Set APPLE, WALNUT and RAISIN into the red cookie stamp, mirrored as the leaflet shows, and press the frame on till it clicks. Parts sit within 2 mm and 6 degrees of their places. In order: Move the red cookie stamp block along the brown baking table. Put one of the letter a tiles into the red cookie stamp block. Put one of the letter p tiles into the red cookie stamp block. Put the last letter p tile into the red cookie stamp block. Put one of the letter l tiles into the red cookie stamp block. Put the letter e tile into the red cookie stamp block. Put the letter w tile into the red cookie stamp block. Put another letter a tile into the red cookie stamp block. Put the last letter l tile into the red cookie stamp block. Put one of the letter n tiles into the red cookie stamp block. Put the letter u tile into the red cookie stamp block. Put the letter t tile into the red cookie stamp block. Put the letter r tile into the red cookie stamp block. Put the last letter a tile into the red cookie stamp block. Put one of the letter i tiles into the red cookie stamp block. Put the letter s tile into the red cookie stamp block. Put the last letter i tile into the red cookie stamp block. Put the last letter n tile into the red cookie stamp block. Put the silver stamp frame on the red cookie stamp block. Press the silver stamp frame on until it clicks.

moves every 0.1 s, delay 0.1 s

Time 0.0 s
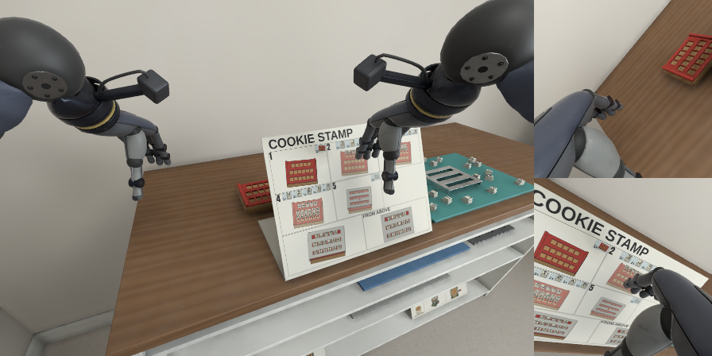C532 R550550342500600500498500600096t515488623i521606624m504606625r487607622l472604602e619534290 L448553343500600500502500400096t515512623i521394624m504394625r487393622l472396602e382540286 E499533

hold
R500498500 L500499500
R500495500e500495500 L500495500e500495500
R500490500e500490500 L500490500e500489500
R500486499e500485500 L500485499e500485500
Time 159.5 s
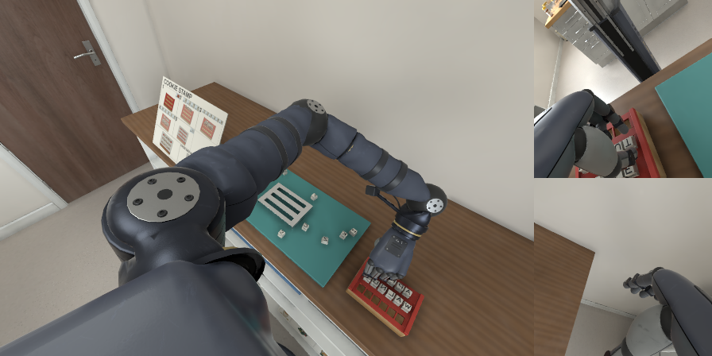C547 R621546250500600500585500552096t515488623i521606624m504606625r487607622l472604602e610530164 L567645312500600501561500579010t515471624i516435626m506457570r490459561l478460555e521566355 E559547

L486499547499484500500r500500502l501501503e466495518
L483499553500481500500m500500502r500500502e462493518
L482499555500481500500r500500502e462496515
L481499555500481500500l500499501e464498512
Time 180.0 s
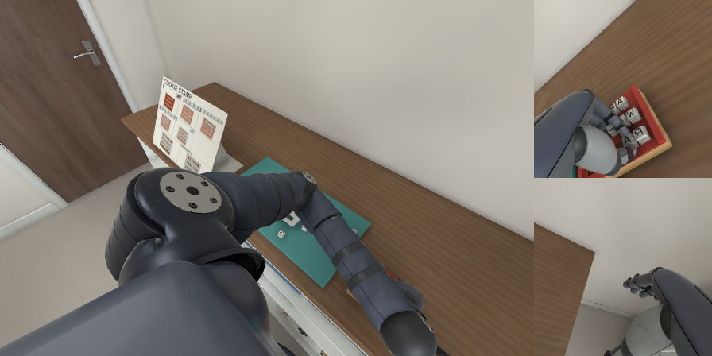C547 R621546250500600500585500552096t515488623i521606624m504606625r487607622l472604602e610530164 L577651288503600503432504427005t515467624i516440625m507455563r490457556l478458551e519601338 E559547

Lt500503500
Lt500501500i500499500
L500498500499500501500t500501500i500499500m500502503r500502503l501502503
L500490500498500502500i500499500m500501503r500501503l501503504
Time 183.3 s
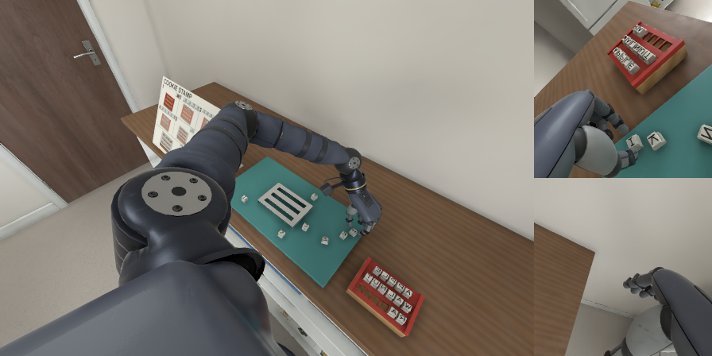C547 R621545250500600500585500552096t515488623i521606624m504606625r487607622l472604602e610530164 L569652344500600500436500577010t515471625i515436626m506457574r490460566l478461560e484573366 E559547

L500507500
L500505499
hold
hold
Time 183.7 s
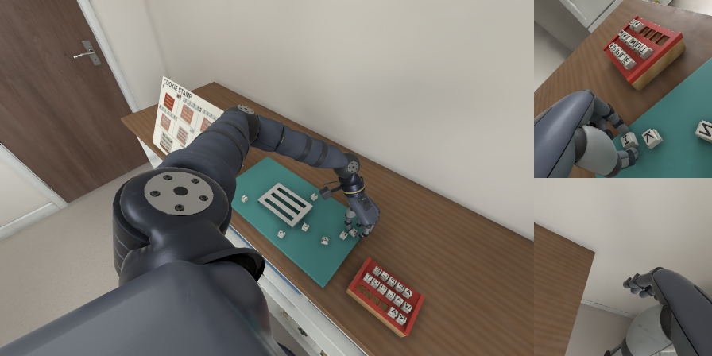C547 R621545250500600500585500552096t515488623i521606624m504606625r487607622l472604602e610530164 L569656344500600500436500577010t515471625i515436626m506457574r490460566l478461560e485575365 E559547

Lt500494500i500504500
Li500505500
Lt500493500i500505500
Lt500496499i500504499
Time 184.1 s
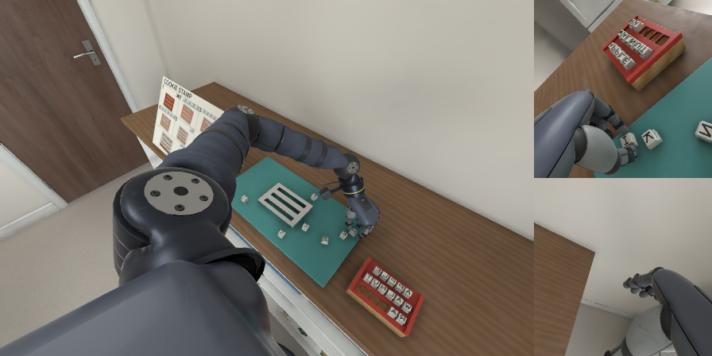C547 R621545250500600500585500552096t515488623i521606624m504606625r487607622l472604602e610530164 L569656344500600500436500577006t515468625i515437626m506457574r490460566l478461560e485575365 E559547

Lt501492497i502508497m500500498r500500499l501499498
L500501500m500500497r500500497
Lt501490497i502509497l501500497
Li500507499m500500497r500500497l500500497
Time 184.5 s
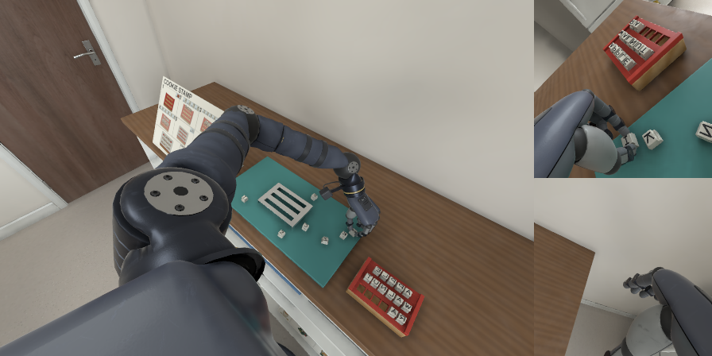C547 R621545250500600500585500552096t515488623i521606624m504606625r487607622l472604602e610530164 L569656344500600500436500577003t515466624i516440625m506457572r490460564l479461558e485575365 E559547

Lm500500497
Lr500499498l500499498
hold
L500500501t501489497i501508497m500499498r500499498l500499499
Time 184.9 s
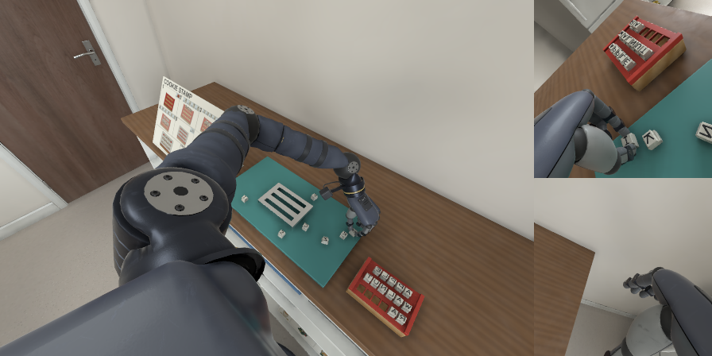C547 R621545250500600500585500552096t515488623i521606624m504606625r487607622l472604602e611530164 L570655344500600500436500577003t515466624i516441626m506457569r490459561l479460555e485575365 E559547

L499492501t501488497i501510497r500499498l500499498
L500483500500501500500t501487496i502511496m500500497r500499498
L500480498498502498500
L500482494497505497500t501486495i502513495m500500497r500499498l500499498
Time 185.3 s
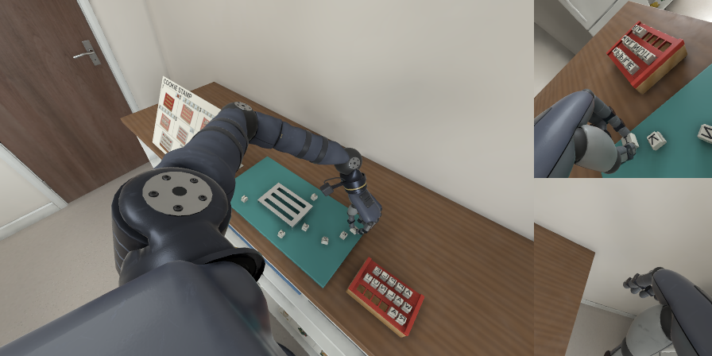C547 R621545250500600500585500552096t515488623i521606624m504606625r487607622l472604602e610530163 L569651343500600500437500578002t515465624i516441626m506456566r490458559l478459553e484573365 E559547

L501484485498512499500
L502486476499519500500
L503489467499525500500t502487496m500499498r500499498
L504492461500529500500e531500495
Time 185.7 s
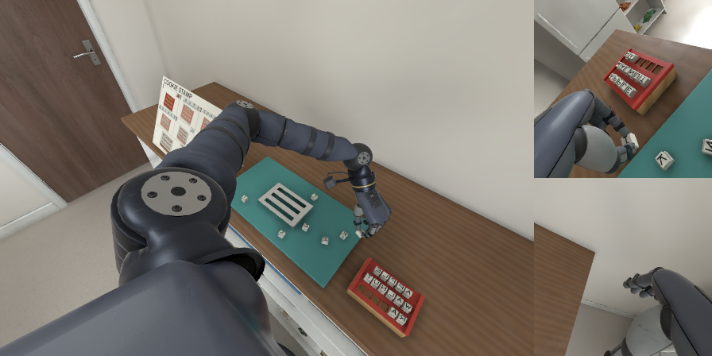C547 R621545250500600500585500552096t515488623i521606624m504606625r487607622l472604602e611530163 L570644335502600497456504590002t515465624i516441625m506456564r490458557l478458552e486572365 E559547

L504495459500531500500e536501492
L503497459500531501500e538503489
L503499459500531501500e539504486
L503500460500531500500e540504483
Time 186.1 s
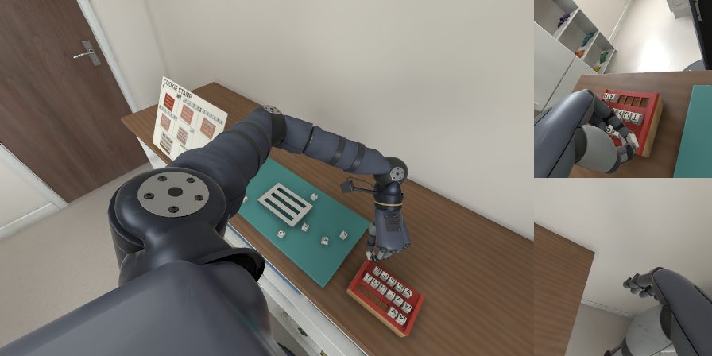C547 R621545250500600500585500552096t515488623i521606624m504606625r487607622l472604602e610530164 L571642317500600496502504600003t515465624i516441625m506455563r490457556l478458551e500573362 E559547

L503500459500531500500e540504480
L503501460500531500500e540504477
L503503465500527500500e537504476
L502504470500522501500
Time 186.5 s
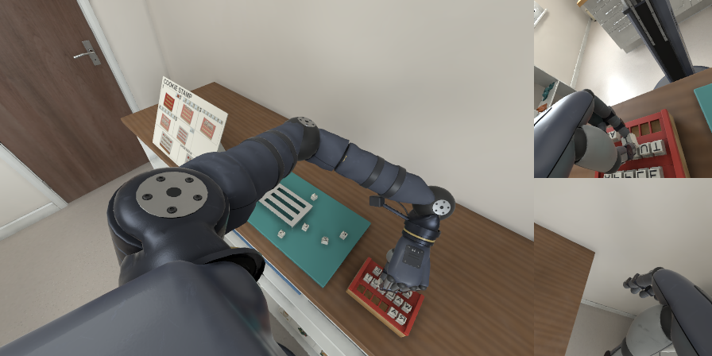C547 R621546250500600500585500552096t515488623i521606624m504606625r487607622l472604602e610530164 L573642300499600497548504588003t515465624i516441625m506455563r490457556l478458551e518575354 E559547

L502505479500516500500
L501506487500511500500
L500505493
L500503497500501500500
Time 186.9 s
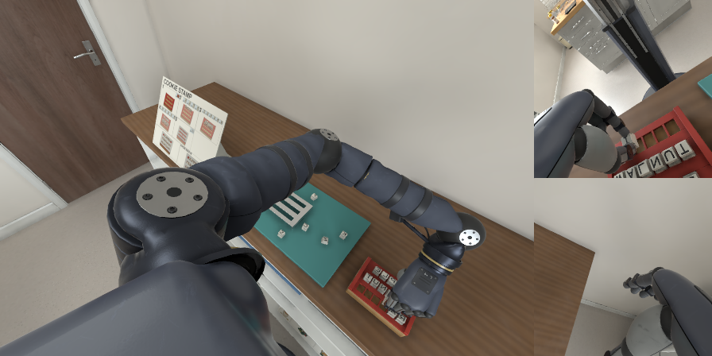C547 R621545250500600500585500552096t515488623i521606624m504606625r487607622l472604602e610530164 L574645291497600497566504575003t515465624i516441625m506455563r490457556l478458551e528577346 E559547

hold
hold
L499504501
L499509502
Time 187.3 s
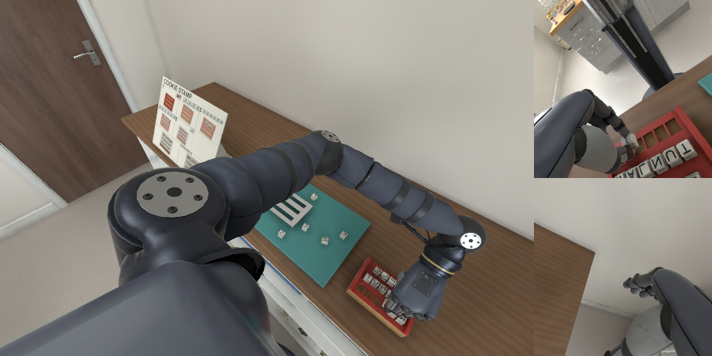C547 R621545250500600500585500552096t515488623i521606624m504606625r487607622l472604602e610530164 L574645291497600497566504575003t515465624i516441625m506455563r490457556l478458551e529577345 E559547

L500509501
L501507500
L500506500
L500505500
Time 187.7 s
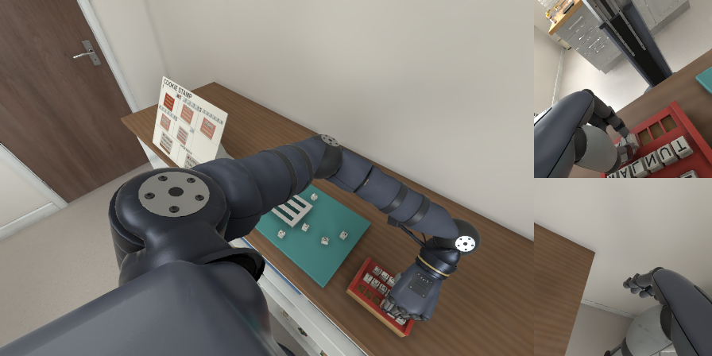C547 R621545250500600500585500552096t515488623i521606624m504606625r487607622l472604602e610530164 L574649291497600497566504575003t515465624i516441625m506455563r490457556l478458551e529579344 E559547

L500504500
L500503500
hold
hold
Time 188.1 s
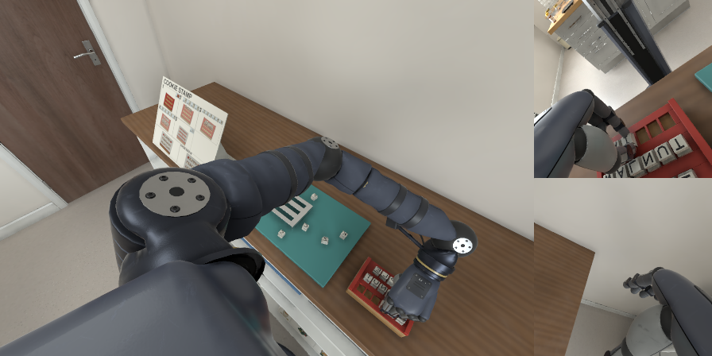C547 R621545250500600500585500552096t515488623i521606624m504606625r487607622l472604602e610530164 L574651291497600497566504575002t515465624i516441625m506455563r490457556l478458551e529580344 E559547

Lt502490497i502510497
Lt501496499i501503499
Lt500501500i500499500
Lt499502500i499498500
Lt500504500i499497500
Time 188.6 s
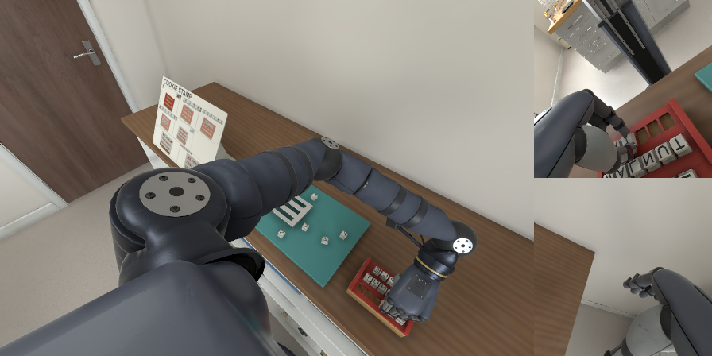C547 R621545250500600500585500552096t515488623i521606624m504606625r487607622l472604602e610530164 L574651291497600497566504575004t515466624i516440625m506455563r490457556l478458551e529580344 E559547

Lt500504500i499497500
Li500497500
Lt500503500i500499500m500500502r500501502l500501501
Lr500500503l500500503
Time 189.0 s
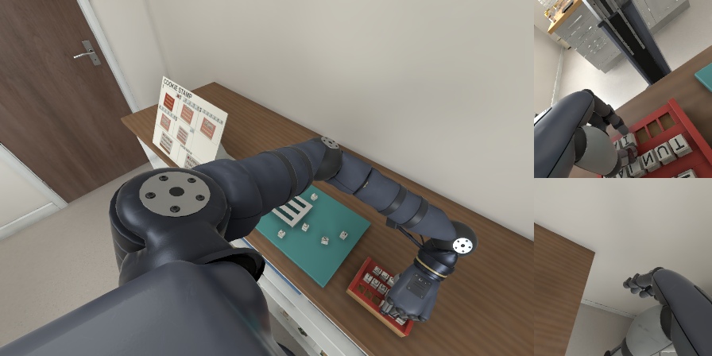C547 R621545250500600500585500552096t515488623i521606624m504606625r487607622l472604602e610530164 L574651291497600497566504575009t515470624i515436625m506455562r490457556l478458551e529580344 E559547

hold
L500499500m500500502r500500502l500500502
L499491500501500498500
L498483501503500497500m500500502r500501501
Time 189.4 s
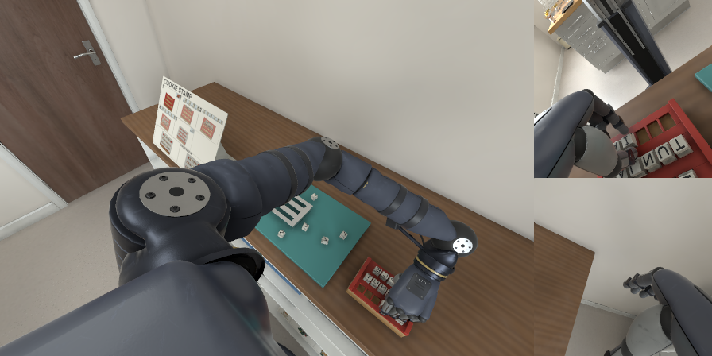C547 R621545250500600500585500552096t515488623i521606624m504606625r487607622l472604602e610530164 L574651291497600497566504575011t515471624i515436626m506455564r490457559l478458554e529580344 E559547

L494485505m500500502r500500502l500500501e495487510
L488492510i500499500m500502505l501502503
L479496518m500501504r500500502l501502503
L470498525500499500500r499500502l501501503
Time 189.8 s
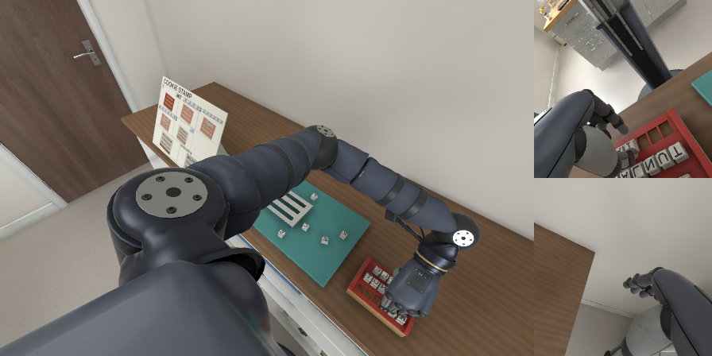C547 R621545250500600500585500552096t515488623i521606624m504606625r487607622l472604602e610530164 L571645294500600500566500575011t515471624i515436626m506456567r490458561l478459555e526576348 E559547

L461499532i500501500m500500502l501501502e460493527
L456499537m500500502r500500502l500500502e454490527
L454499539500499500500m500500502e450490524
L454500538m500500502r500501501l500500501e448491520
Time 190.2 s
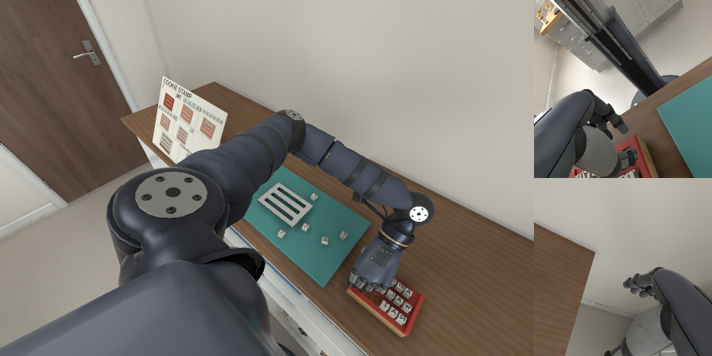C547 R621545250500600500585500552096t515488623i521606624m504606625r487607622l472604602e610530163 L555644307501600500566499576011t515472624i515435626m506457571r490458563l479461559e509573359 E559547

L454501538m500500502r500501501e449491515
L455501538500499501500m500500502e450490511
L455502538r500501501e449491507
L455503538e452491503
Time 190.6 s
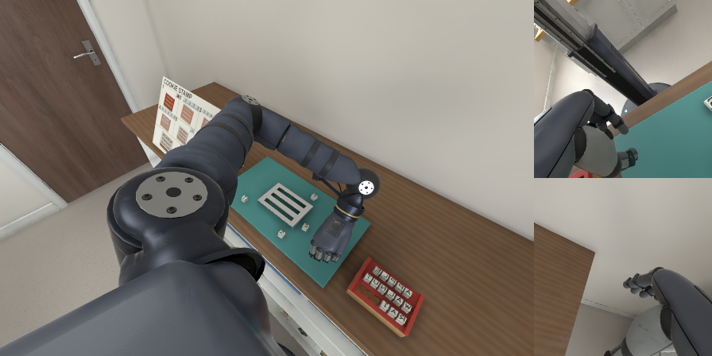C547 R621546250500600500585500552096t515488623i521606624m504606625r487607622l472604602e610530163 L534645324501600500564499577011t515472624i515435626m506457573r490459565l478461560e485569366 E559547

L460505533r500501501e459492500
L467507527500499501500e469492499
L478508519e482495499
L487509512e491499499
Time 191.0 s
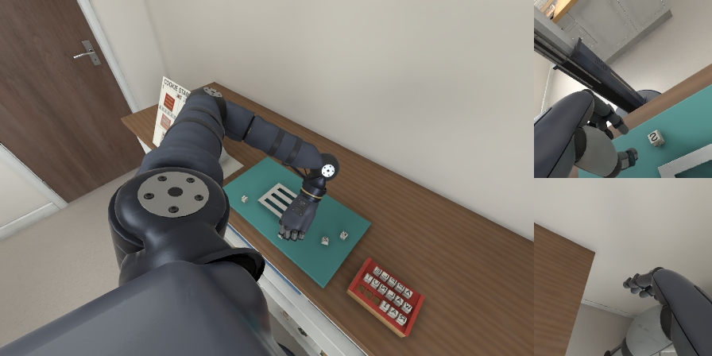C547 R621546250500600500585500552096t515488623i521606624m504606625r487607622l472604602e611530163 L516647339501600500564500577011t515472624i515436626m506457574r490460566l478461560e466565367 E559547

L494507505e496502499
L498504501
hold
hold
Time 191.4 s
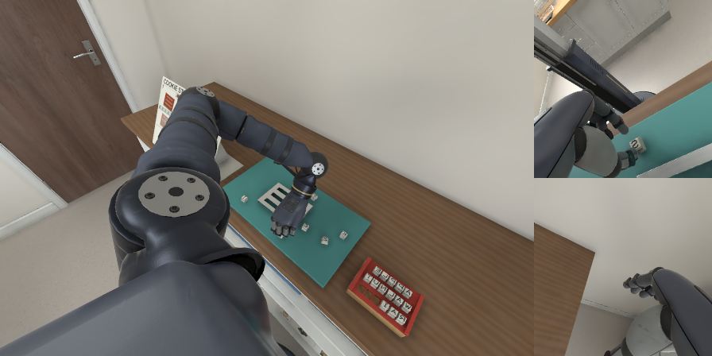C547 R621545250500600500585500552096t515488623i521606624m504606625r487607622l472604602e610530164 L512650342500600500563500577011t515472624i515436626m506457574r490460566l478461560e463565366 E559547

hold
L500505500500501500500
L500511500
L500512500
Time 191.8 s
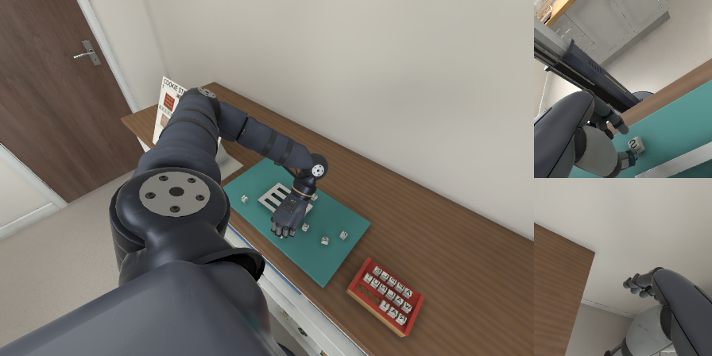C547 R621546250500600500585500552096t515488623i521606624m504606625r487607622l472604602e610530164 L512651342500600500564500577011t515472624i515436626m506457574r490460566l478461560e464565367 E559547

L500510500
L500507499
L500505499
hold
